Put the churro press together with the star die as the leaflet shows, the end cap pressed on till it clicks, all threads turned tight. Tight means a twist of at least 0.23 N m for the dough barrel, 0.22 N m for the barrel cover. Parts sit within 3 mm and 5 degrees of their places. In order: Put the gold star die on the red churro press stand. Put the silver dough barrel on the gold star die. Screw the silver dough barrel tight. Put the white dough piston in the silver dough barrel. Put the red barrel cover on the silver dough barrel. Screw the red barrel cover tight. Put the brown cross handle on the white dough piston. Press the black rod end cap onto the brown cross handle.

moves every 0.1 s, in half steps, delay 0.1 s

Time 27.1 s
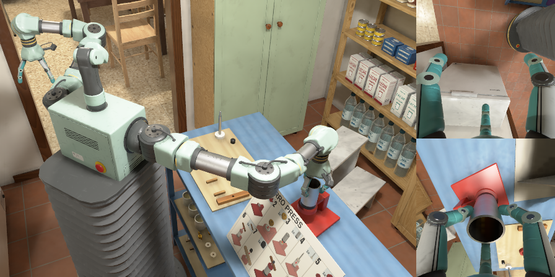C539 R590763498500600500407500537051t500467646i530517646m471517646e535704452 L312723634500600500585500448142t500582647i571459647m429459647e379678637

R494496501500640502500
R494496501500640500500
R494496501500640500500
R494496501500640500500
R494496501502640500500
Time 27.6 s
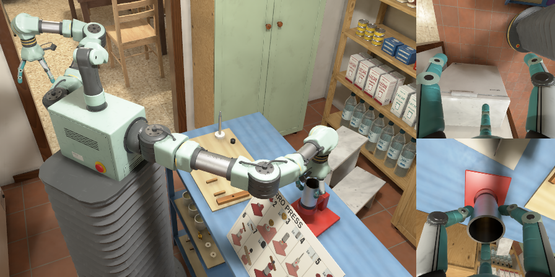C539 R590763497500600500481500598051t500467646i529517646m470517646e536704452 L312723634500600500585500448142t500582647i571459647m429459647e379678637

R496494501502640500500
R496494501502636500500
R496494501500618502500
R496494503500592500500
R496494501500558500500
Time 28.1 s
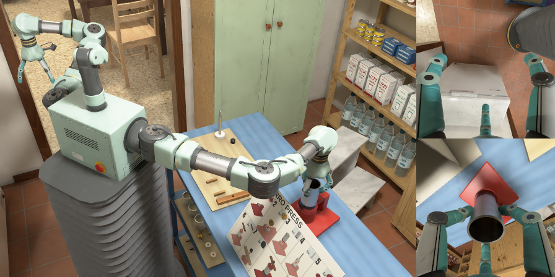C539 R590763498500600500568500573051t500467646i529517646m470517646e535704452 L312723634500600500585500448142t500582647i571459647m429459647e379678637

hold
hold
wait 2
R496496501t500509497i483494494m517494494
R496496501500496500500t500503499i494498498m506498498
R496496501500478500500t500499500i501500500m499500500
